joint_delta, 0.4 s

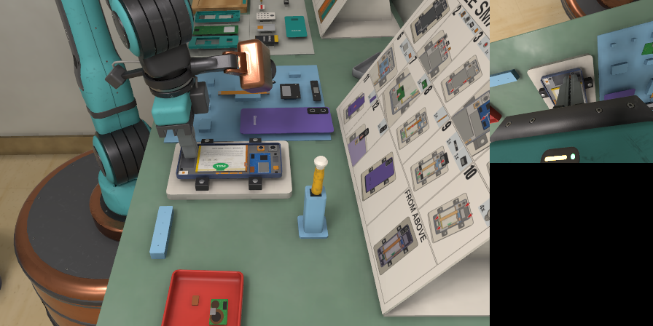R joints 38 -21 125 6 76 -60, 373 -210 897, 7 8 -99, -36 93 5, 1. Camera 679 -702 1364, -30 69 -66, 93 37 -3

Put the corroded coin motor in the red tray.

R499499492499510502499
